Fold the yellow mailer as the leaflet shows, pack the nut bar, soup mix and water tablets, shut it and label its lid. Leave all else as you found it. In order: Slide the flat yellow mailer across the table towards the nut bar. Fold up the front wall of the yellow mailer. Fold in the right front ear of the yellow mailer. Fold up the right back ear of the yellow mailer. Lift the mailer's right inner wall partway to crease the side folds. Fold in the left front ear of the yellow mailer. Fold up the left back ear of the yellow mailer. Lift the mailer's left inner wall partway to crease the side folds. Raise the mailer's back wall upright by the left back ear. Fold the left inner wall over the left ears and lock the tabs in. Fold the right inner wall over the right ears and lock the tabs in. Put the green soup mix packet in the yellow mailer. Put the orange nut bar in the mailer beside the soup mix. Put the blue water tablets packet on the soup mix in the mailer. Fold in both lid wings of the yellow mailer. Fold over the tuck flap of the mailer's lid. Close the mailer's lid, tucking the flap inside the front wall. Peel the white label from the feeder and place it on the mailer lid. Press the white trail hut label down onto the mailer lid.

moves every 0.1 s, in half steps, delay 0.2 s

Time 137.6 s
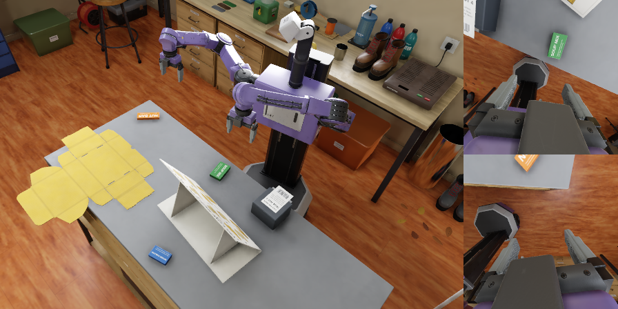C549 R440777620501600499413501550094e501755668 L523760505500600500414500550094e606714496

hold
R500496500 L500496500
R500486500e500486500 L500486500e500486500
R500472500e500472500 L500472500e500472500
R500454500e500456500 L502456500e500456500
R502442500e500446500 L502442500e500448502
R502434500e498440498 L502434500e499442504
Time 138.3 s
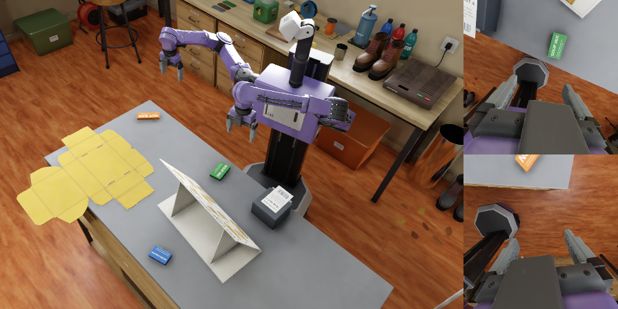C549 R440774620501600500413501550094e501751668 L523757505500600500414500550094e606711496

R502438500e500440500 L500436500e500442502
R500440500e500440500 L500440500e500442502
R500444500e500442500 L500444498e500444500
R500444500e500444500 L500446498e500444500
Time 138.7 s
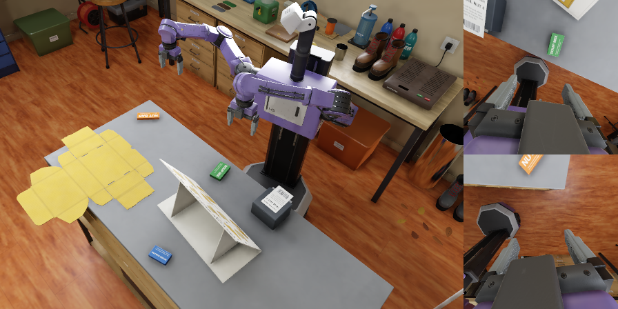C549 R440764620501600499413501550094e501741668 L523747505500600500413500550094e606701497

R500446500e500446500 L500446498e500446500
R500446500e500448500 L500448500e500446500
R500446500e500448500 L500446500e500446500
R500446498e500446500 L500446500e500446500
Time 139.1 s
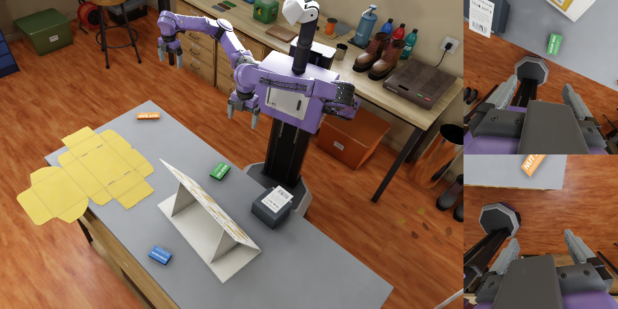C549 R440755620501600499413501550094e501732668 L523738505500600500413500550094e606692497

R500448498e500446500 L500446500e500446498
R502448498e500446500 L500448500e500446498
R502454500e502450502 L500454500e501448496
R500464500e502460502 L500466500e501456494
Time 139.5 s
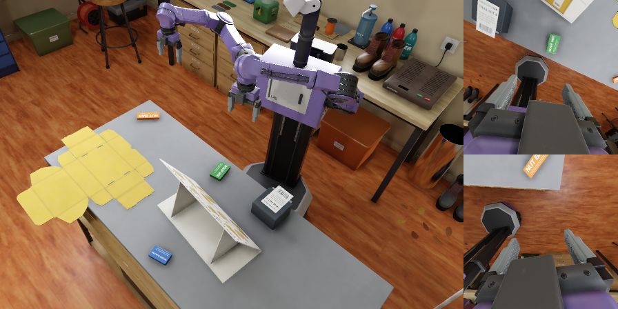C549 R440746620501600499413501550094e501723668 L523729505500600500414500550094e606683497

R500480500 L502480500
hold
hold
hold
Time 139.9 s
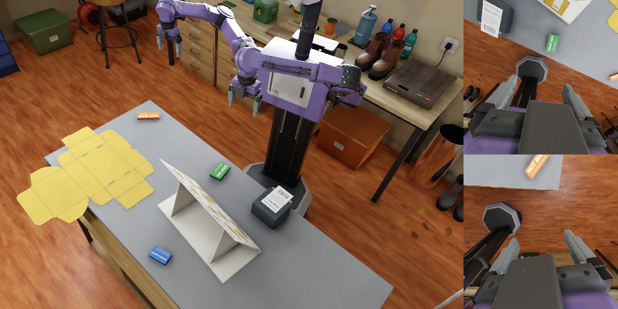C549 R440741620501600499413501550094e501718668 L523724505500600500414500550094e606678496

L500498498
L497500493496500501500
L490504484491498505500
L482508473482498510500
L471510460476498515500e498504498
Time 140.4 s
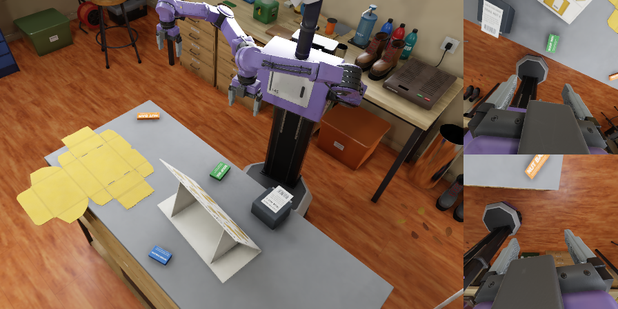C549 R440740620501600499413501550094e501718668 L523724505500600500414500550094e606678496

L461508448467498519500e497506495
L450504438460498527500e497508493
L437498430453500534500e497508495
L426490427448502539500e497508493
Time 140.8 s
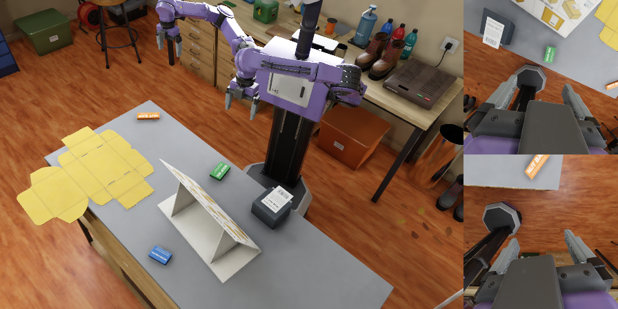C549 R440740620501600499413501550094e501718668 L518725498491598485413500549094e606678496

L413476429443508546500e495510493
L404460440440514554500e495508493
L393444456439522560500e497510492
L385426482440532566500e495512491
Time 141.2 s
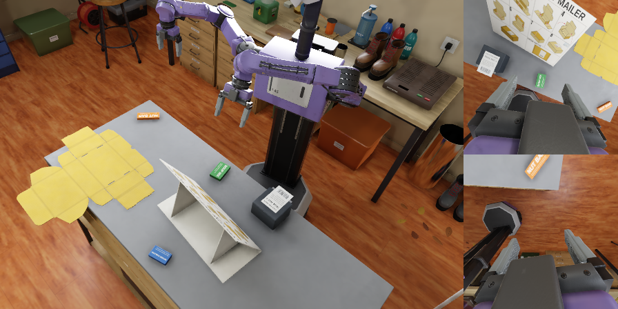C549 R440740620501600499413501550094e501718668 L508724487474588461413496550094e605680495

L381414511443544571500
L382404548447556573500
L391402585455566572500e500516484
L411408616466576568500e505516480
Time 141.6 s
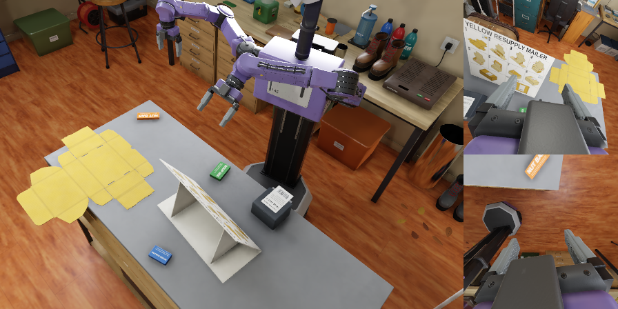C549 R440740620501600499413501550094e501718668 L487712483436551443428486568094e604682493

L438422637481584560500e514518476
L468444641495588548500e523520469
L500468629509588534500e529524464
L527494609520584515500e538524459
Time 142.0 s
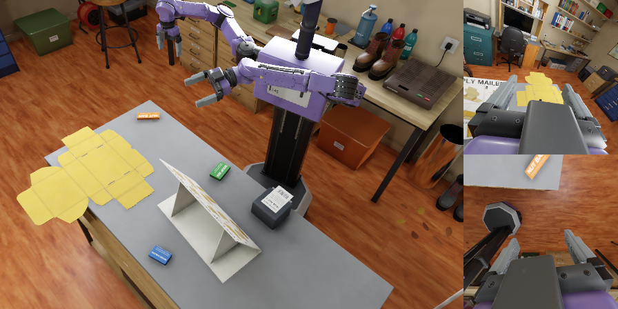C549 R440740620501600499413501550094e501718668 L473698498407516465463481591094e604684491

L549518582527578496500e544528458
L565542556531568478500
L576562531531558464500e552530459
L585580510529548450500e554530461
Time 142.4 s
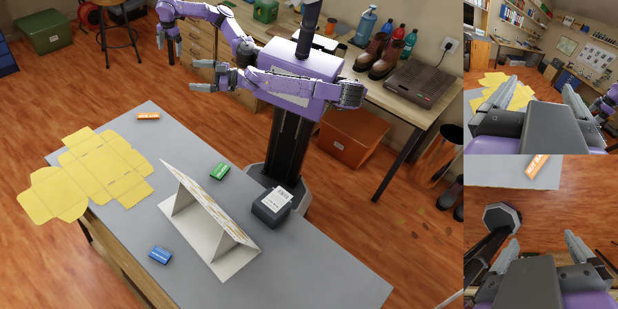C549 R440740620501600499413501550094e501718668 L476696518402504517515469594094e612688484

L594598489525538439500e556530464
L601614470518526428500e555532468
L608624451513512423500e557530472
L614630436508500418500e556530476
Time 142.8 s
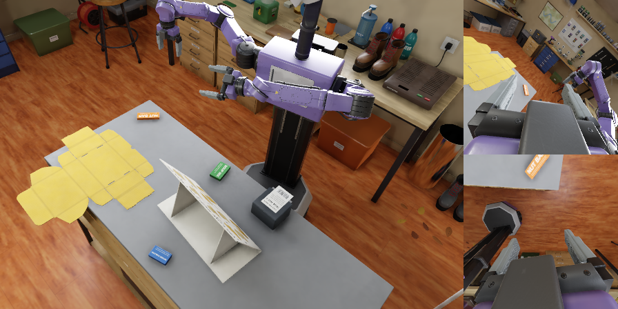C549 R440740620501600499413501550094e501718668 L488706521412520543528451582094e619692479

L619632418502488415500e556530478
L621628404498480417500e551528481
L623620392491470420500e549528485
L622612384487462423500e546526486
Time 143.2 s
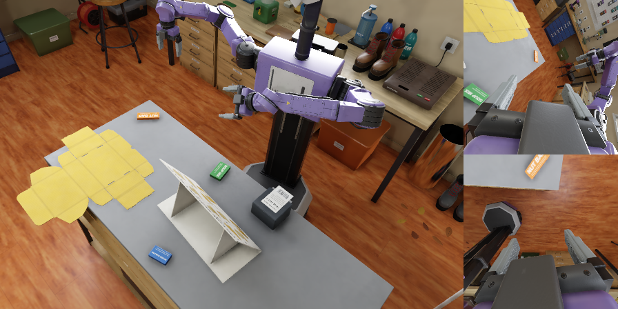C549 R440740620501600499413501550094e501718668 L506727511430553548507438578094e628697474

L622600380482456429500e544524490
L618586380479454434500e542522492
L616574383476452442500e539520496
L609560386475452448500e535522495
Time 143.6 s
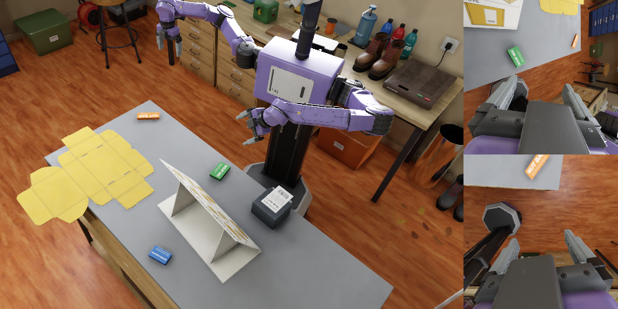C549 R440740620501600499413501550094e501718668 L526746493451581533466448579094e636702472

L602548395474452456500e533518497
L593538404475456462500e529516498
L583528417476460468500e524512499
L573520428478466473500e520508501
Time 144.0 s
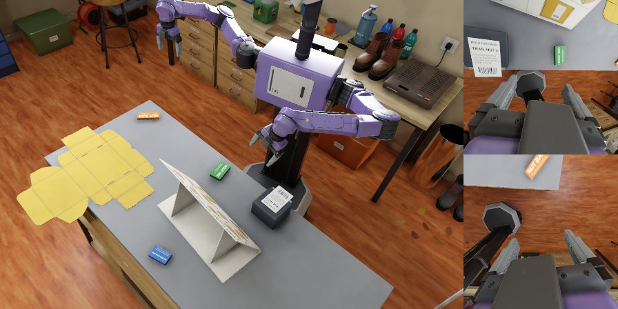C549 R440740620501600499413501550094e501718668 L544757475472596511434473570094e643705471

L559514442481472479500e516508500
L547510454484478484500e514508500
L533506468489484490500e510506499
L519502480493490493500e506504499
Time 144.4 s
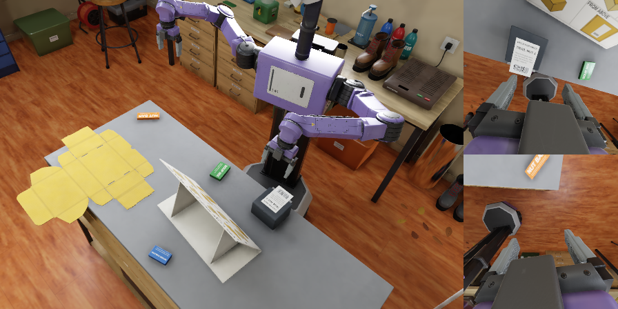C549 R440740620501600499413501550094e501718668 L556761462488599494418493557094e647707471

L509500491e502500500
hold
hold
L500500500
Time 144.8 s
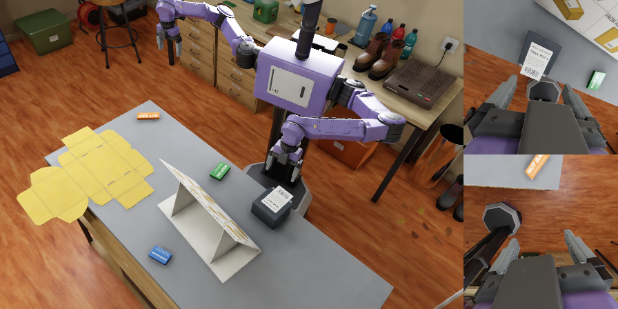C549 R440740620501600500413501550094e501718668 L561762458493599488414500551094e648708471

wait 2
R498500500500498500500
R495502493502494502500
R488506484503484505500
R480512471505474509500
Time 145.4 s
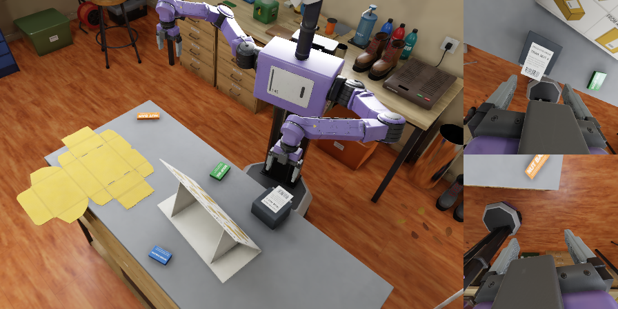C549 R440740620501600500413501550094e500718668 L561762458493599488414500551094e648708471

R472518458506462513500
R464520440510450518500
R458522423511438522500
R455524403512428526500
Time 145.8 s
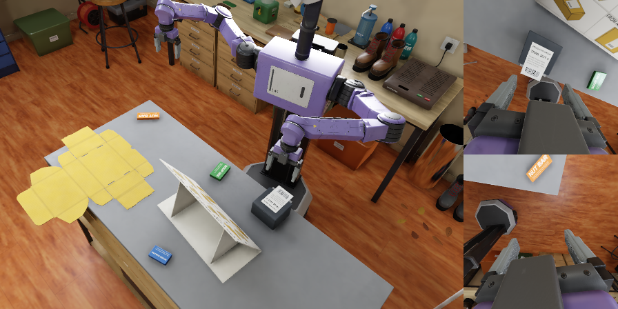C549 R437742617497600502408496539094e498719667 L561762458493599488414500551094e648708471

R455522380512416532500
R456520354513404536500
R464514329514394542500
R478506303516384547500
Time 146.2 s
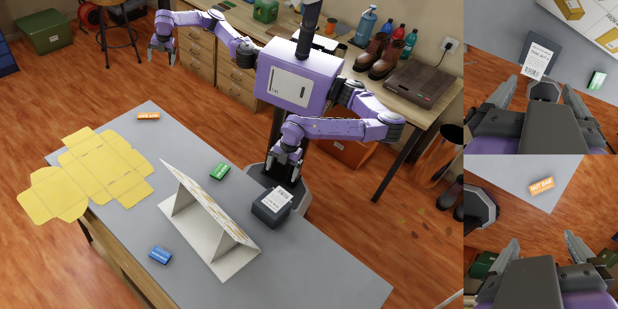C549 R429746599479598504402479494094e486722660 L561762458493599488414500551094e648708471

R498496275514374555500
R522486249513364563500
R549470230508360574500
R574452222502360583500
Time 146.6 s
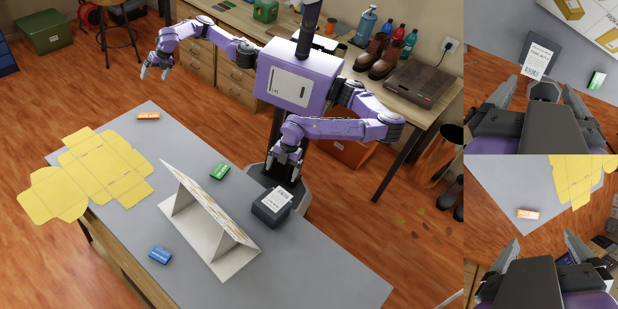C549 R425748567455589490435460435094e472725647 L560762458493599488414500551094e648708471

R594434227495368592500
R610416243484380599500
R622400267474390599500
R633388295466400598500
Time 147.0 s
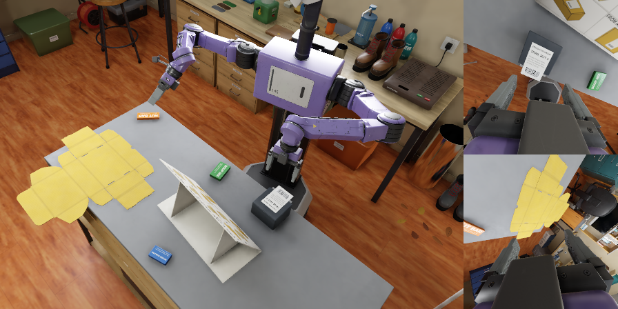C549 R436740522442564450520452415094e462726629 L561762458493599488414500551094e648708471

R646384325462406598500e483496425
R660386353458410595500e486494431
R675396382459412591500e489494438
R686410412459412587500e492494444
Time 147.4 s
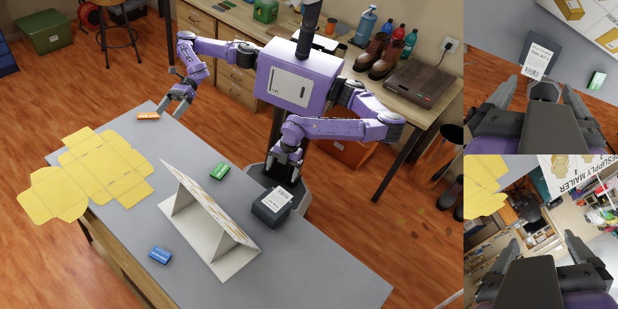C549 R454725492454528416577466446094e459726618 L561762458493599488414500551094e648708471

R697432439463412586500e496490445
R701458466470412585500e497490449
R700488488476412585500e499486449
R689518507484414587500
